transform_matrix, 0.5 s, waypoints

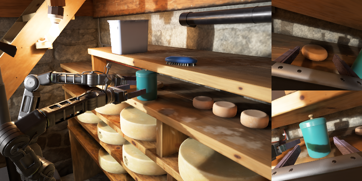R 552 -215 1430, 99 17 0, 17 -99 0, 110. L 679 -28 1419, 97 -21 -12, -21 -98 0, 110. Camera -40 -1211 1751, 49 83 -27, 86 -52 -3
right matrix: -0.002 0.168 0.986 0.552 -0.005 -0.986 0.168 -0.215 1.000 -0.004 0.003 1.430; gripper: 0.110
left matrix: 0.119 -0.214 0.969 0.679 -0.024 -0.977 -0.213 -0.028 0.993 0.002 -0.122 1.419; gripper: 0.110

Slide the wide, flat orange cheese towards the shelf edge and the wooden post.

right matrix: -0.002 0.168 0.986 0.552 -0.004 -0.986 0.168 -0.215 1.000 -0.003 0.003 1.430
left matrix: 0.135 -0.205 0.969 0.742 -0.030 -0.979 -0.203 -0.038 0.990 -0.002 -0.138 1.414
